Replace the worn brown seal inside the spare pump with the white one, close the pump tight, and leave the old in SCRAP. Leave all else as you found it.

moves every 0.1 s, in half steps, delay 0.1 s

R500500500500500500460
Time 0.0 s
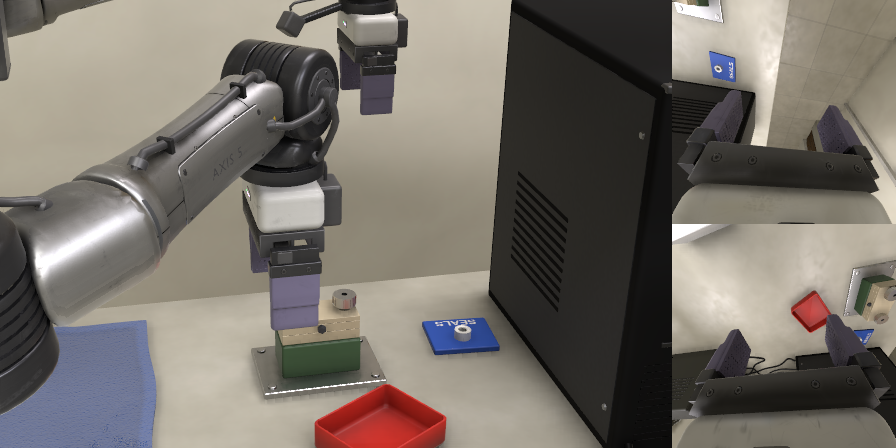C524 R489608447500600500478500597094e446574379 L510600561500600500478500597094e459566624

R499502508500504500460
R499506521500512500460
R500516544500524500500
R500526570500538500460
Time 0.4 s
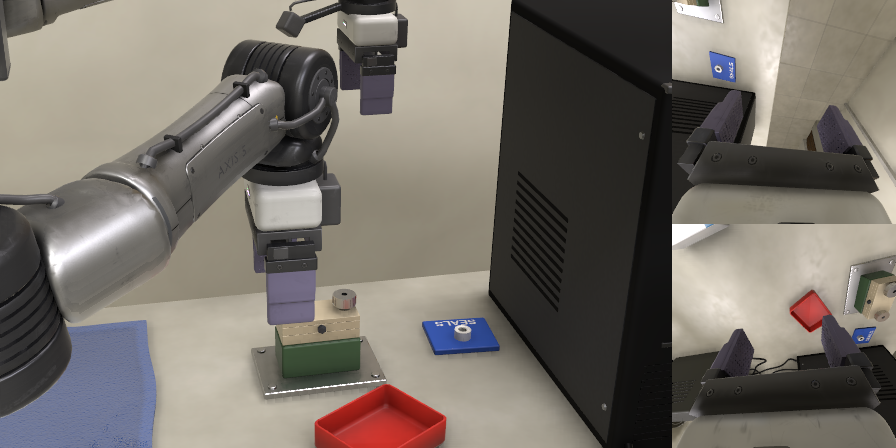C524 R489609450500600500484500599081e447574380 L510600561500600500478500597094e459566624

R500534590500548500462
R499540599500554500500
R499544601502556501500
R499546599502556501500e579512574
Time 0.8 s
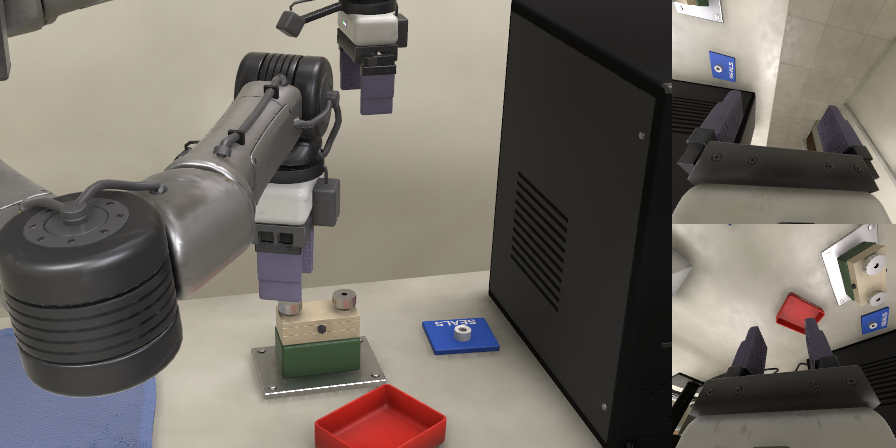C524 R489617470500600500520500598045e463576390 L510600561500600500478500597094e459566624

R500548601500556500500
R501550599500556500500
R499550594500554500500
R498548583501548498500
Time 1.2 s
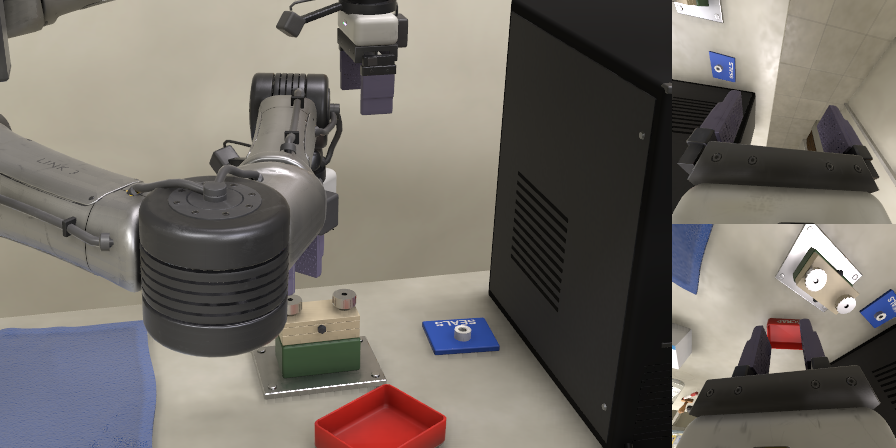C524 R489627491499600500558501581038e480580408 L510600561500600500478500597094e459566624

R499540567501538498500
R500526544502526501500
R501514523502514501500
hold
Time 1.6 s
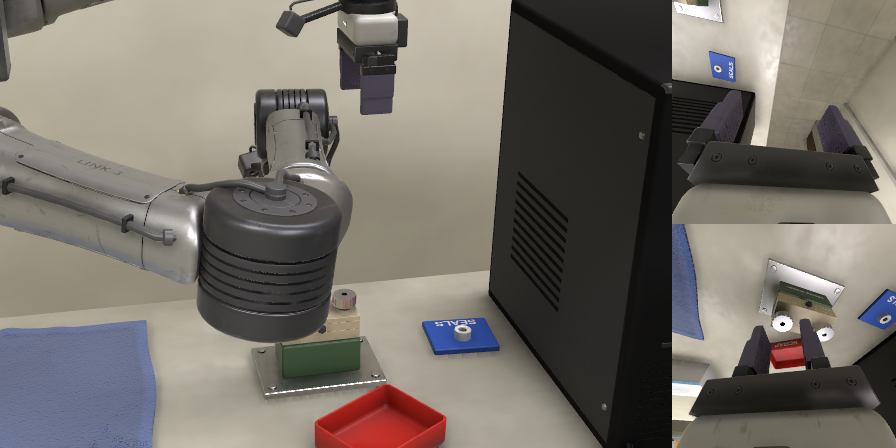C524 R489635504499600500577500564038e488586422 L510600561500600500478500597094e459566624

hold
hold
hold
R501504498500514500500
R499512496500528500500
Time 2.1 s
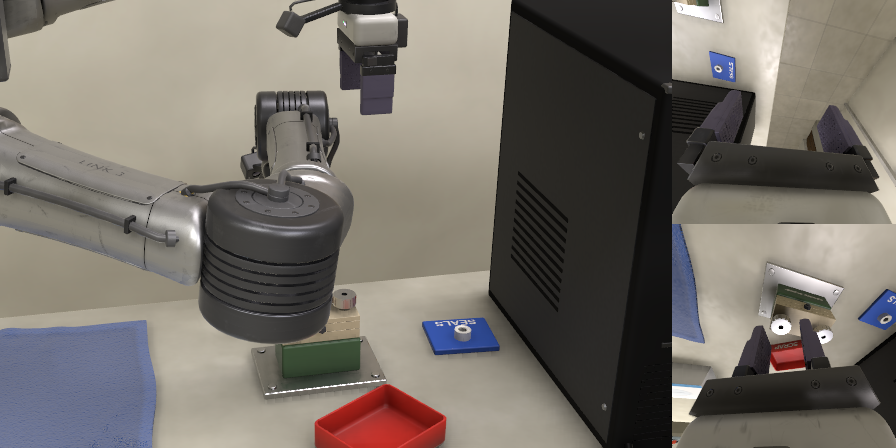C524 R489635504500600500578500563038e488587423 L510600561500600500478500597094e459566624

R497524495500536500500
R497534495498536499500e497514497
R497532497500528500500e497510501
R500522500500516500462e498510499
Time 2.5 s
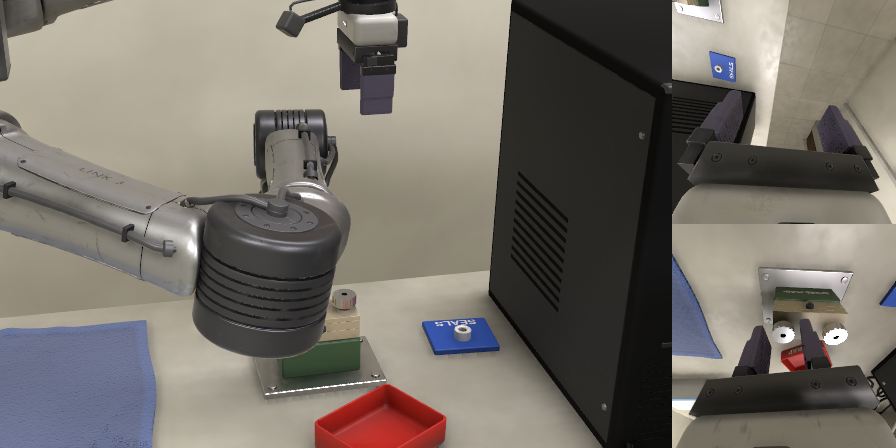C524 R489641503500600500591500541038e488589422 L510600561500600500478500597094e459566624

R500512500
hold
hold
hold
